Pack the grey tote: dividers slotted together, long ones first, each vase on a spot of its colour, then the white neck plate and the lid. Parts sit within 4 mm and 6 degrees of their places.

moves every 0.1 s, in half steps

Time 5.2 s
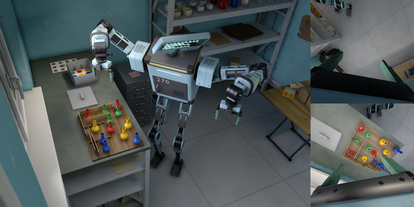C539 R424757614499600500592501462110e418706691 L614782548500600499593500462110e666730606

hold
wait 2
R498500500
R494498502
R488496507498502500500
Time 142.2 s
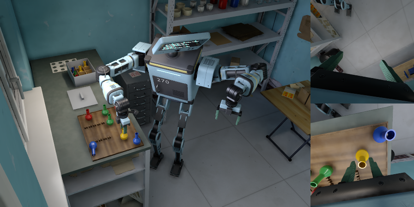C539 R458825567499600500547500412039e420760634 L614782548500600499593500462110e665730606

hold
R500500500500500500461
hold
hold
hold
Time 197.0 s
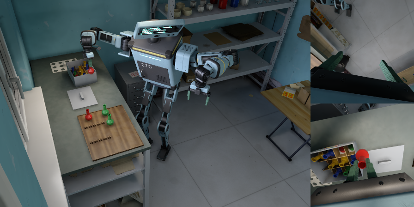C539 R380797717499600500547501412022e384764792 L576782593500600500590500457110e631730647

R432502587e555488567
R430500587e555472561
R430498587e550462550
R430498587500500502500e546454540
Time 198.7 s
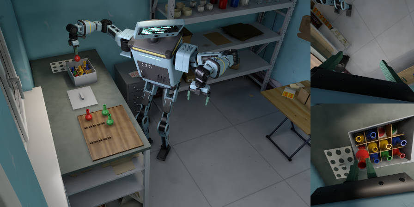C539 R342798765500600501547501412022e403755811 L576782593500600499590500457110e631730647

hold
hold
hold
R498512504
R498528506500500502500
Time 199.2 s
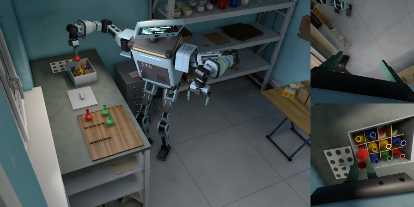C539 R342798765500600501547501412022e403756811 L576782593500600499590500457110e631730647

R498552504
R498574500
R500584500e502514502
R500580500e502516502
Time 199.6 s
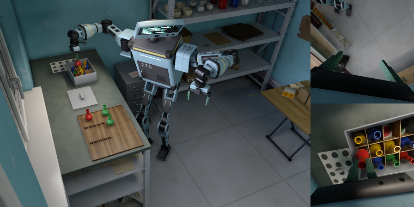C539 R342811766499600501547501412022e404757812 L576782593500600499590500457110e631730647

R500560500e496512498
R500540498
R500528498
R500520500
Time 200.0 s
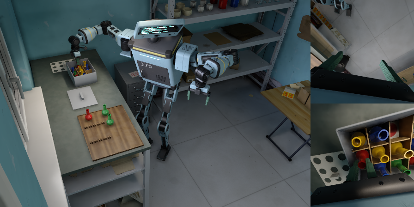C539 R342824765499600501547501412022e403759812 L576782593500600499590500457110e631729647

hold
R500502502
hold
hold
hold
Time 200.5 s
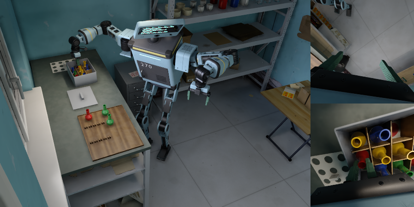C539 R342825766499600501547501412022e403759812 L576782593500600499590500457110e631729647

R500500500500500500510
R500500500500500500508
hold
hold
R500498500
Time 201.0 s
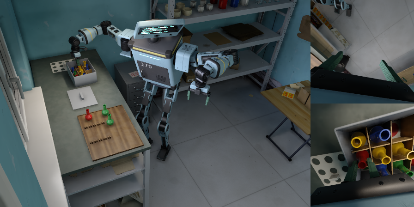C539 R342825766499600501547501412030e403759812 L576782593500600499590500457110e631729647

R500488500
R502474498
R507458488
R515450473
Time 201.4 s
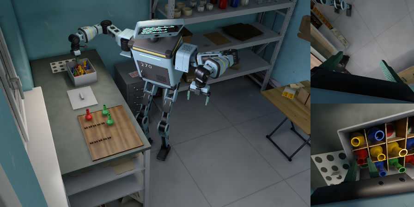C539 R343820765499600501547501412030e403758812 L576782593500600499590500457110e631729647

R530466447e492500492
R542488422500500498503e481506487
R550498408e471504477
R552498403500500500500e467500474
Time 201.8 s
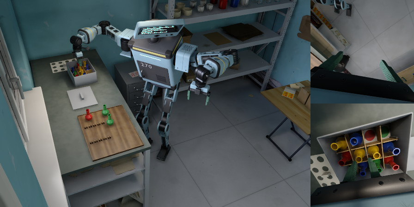C539 R352816747499600501547501412033e400758809 L576782593500600499590500457110e631730647

R554502403e460504466
R552498403e456504460
R552500403e452502450
R554500403e449502442
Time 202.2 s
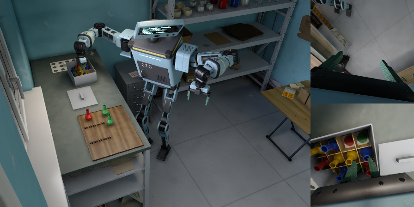C539 R364816726499600501547501412033e390758800 L576782593500600500590500457110e631730647

R554500403e447506432
R552500403500500500503e446506426
R554500403e446508416
R554500403
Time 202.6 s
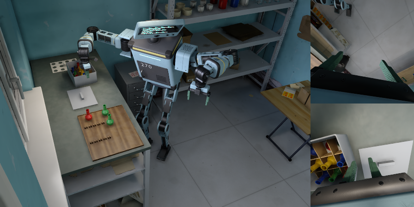C539 R374816707499600501547501412036e379760784 L576782593500600499590500457110e631730647

R554500403
R554500403
R552500403
R552500403
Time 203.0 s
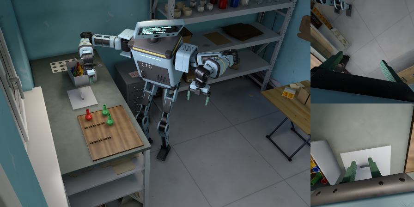C539 R386816686499600501547501412036e370761761 L576782593500600499590500457110e631730647

R554500403
R554498403500500500503e493502390
R554498403e503498388
R554498403
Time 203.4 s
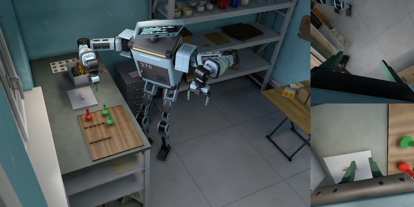C539 R399815662499600501547501412039e369762736 L576782593500600499590500457110e631730647

R554500403
R552502405498500498500
R552500403
R552500405e541496400
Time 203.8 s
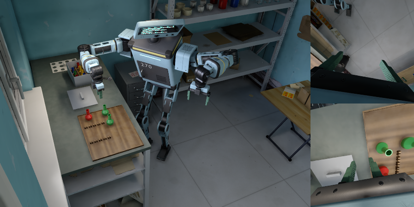C539 R409816644500600501547501412039e374764713 L576782593500600499590500457110e631730647

R550500412
R544498422
R531502444
R518504467
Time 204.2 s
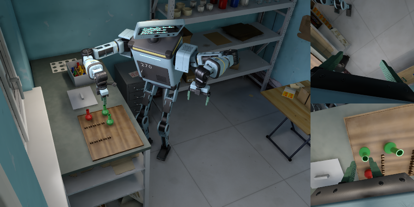C539 R418816627500600501547501412039e383763696 L576782592500600499590500457110e631730647

R507504486
hold
hold
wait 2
R498508498
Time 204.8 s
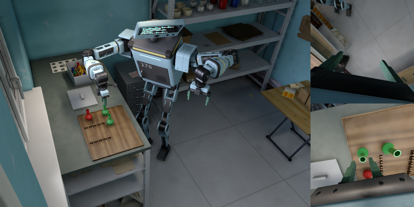C539 R419817625500600500547500412039e384763694 L576782593500600499590500457110e631730647

R498518496
R500528498
R500534498
R500530500
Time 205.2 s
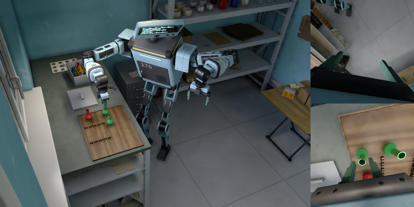C539 R419823625500600500547500412039e385766694 L576782593500600499590500457110e631730647

R500522500
R500512500
R500506500
hold
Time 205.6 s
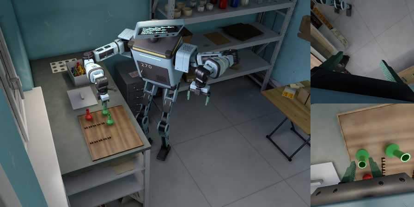C539 R419825625500600500547500412039e385768694 L576782593500600499590500457110e631730647

hold
R500500500500500500461
hold
hold
hold
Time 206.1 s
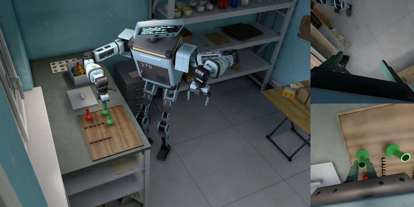C539 R419825625500600500547500412022e385768694 L576782593500600499590500457110e631730647

hold
hold
R500488500
R500472500
R496444506e494468504
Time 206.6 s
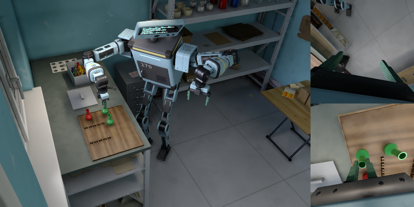C539 R419821625500600500547500412022e385767694 L576782593500600499590500457110e631730647

R491424514e489458513
R480416533e479458529
R466420552
R453434568
